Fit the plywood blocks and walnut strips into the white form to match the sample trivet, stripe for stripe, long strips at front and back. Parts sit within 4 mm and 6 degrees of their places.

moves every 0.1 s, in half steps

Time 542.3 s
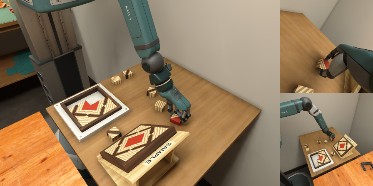C542 R535636371504600504572500430021t515522624i516571625m506544565e476508415

R461446510500502500500
R428444522498500502500
R402454531495500503500
R389468534495500505500
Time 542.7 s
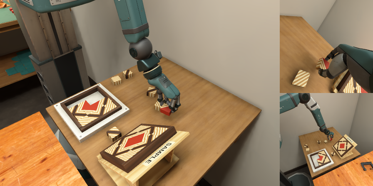C542 R522625375503600502571499430021t515522624i516571625m506544565e471492415

R382480535497502505500
R382486537497504505500
R380490536497504505500
R380494536497506505500
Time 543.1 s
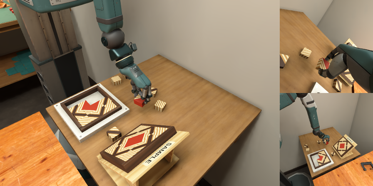C542 R497621382500600499569499428021t515522624i516571625m506544565e464482413

R381498534497508505500
R381502534497508505500
R381504534497510505500
R382508535497512505500
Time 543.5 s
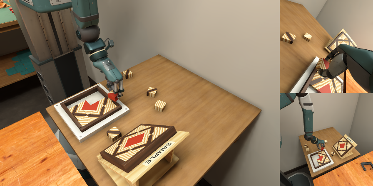C542 R472621390497600496564499424021t515522624i516571625m506544565e456481407

R392512531497514505500
R403516527499514506500
R425516519499512506500
R446516513499508504500
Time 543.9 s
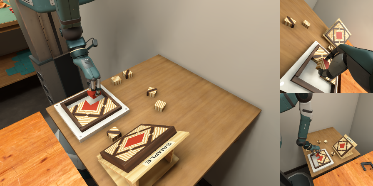C542 R453624396493600495557500418021t515522624i516571625m506544565e448486399

R470510508
hold
hold
R498500498500500500500
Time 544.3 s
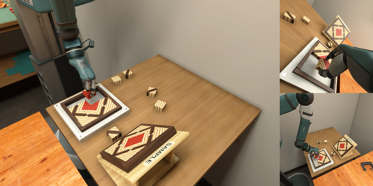C542 R449625397492600495555500417021t515522624i516571625m506544565e446489397

R498502498500502500500
R498516498505506497500
R500530500507510495500
R498536498505508497500
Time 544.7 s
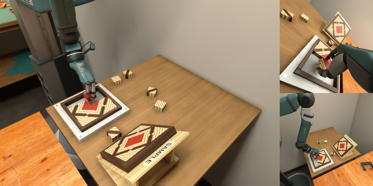C542 R449630397494600498551502414021t515522624i516571625m506544565e446492396

R496532497
R495524497
R495516497t500504500i500496500
R496508497t500501500i500499500
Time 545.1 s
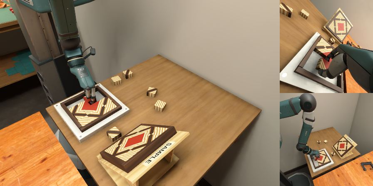C542 R448634397493600498550502414021t516521624i516571625m506544565e446497394

R498504498498500500500t500499500i500501500
R496498501485500495500t500497500i500504500
R493492503472500488500
R495490505466498489500
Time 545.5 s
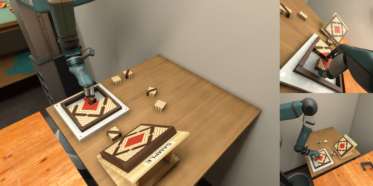C542 R447633396499599485550488414026t515519624i516575625m506544565e446503393

R500492502467494491500t500498500i500502500m500499503
R510496492475492495500m500500506
R520500482484492497500m500499507
R521500480492496498500t500499500i500501500m500500505
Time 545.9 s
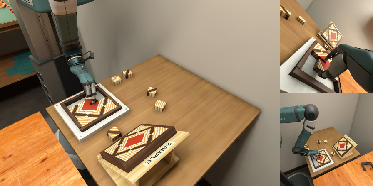C542 R450633393503595470554473420028t515517624i516576625m506543571e448511392

R516500483m500500503
R508500489
R505500497500500500500
hold
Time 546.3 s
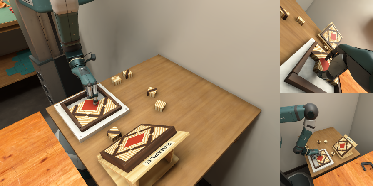C542 R451633392504595470554473421030t515515624i515577625m506544573e448511393

Rt500502500
R500500500
R495498503t501503500
R494494507
R497482504t501503500
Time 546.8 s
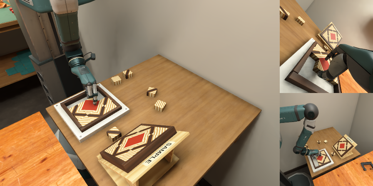C542 R451632392504595470554473420029t515517624i515577625m506544573e448510393

R506470491502498502500t500501500m500500501
R521470466505498505500t500504500i500496500m499500500
R539478441511496506500t499500500i500499500m500500501
R553486421514494509500t500499500
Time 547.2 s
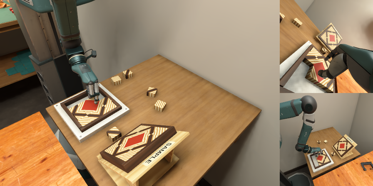C542 R455627386501596473556477420025t515519624i516575625m506544573e448498395

R559492412516494511500
R561498411516494511500t500499500
R559502412516494511500
R553506421514494509500
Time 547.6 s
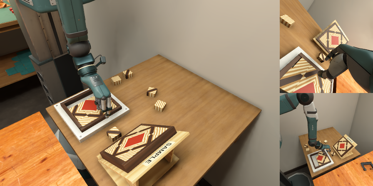C542 R466626370495598483561489421027t515517624i515576625m506544574e448488399

R546508434511496508500
R535510450509496506500
R524510464505498503500
R512506482
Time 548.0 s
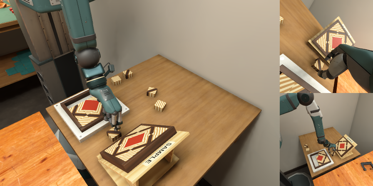C542 R475628357490599491563500423027t515517624i515576625m506544574e450490399

R503502495502500500500
hold
hold
R500516500
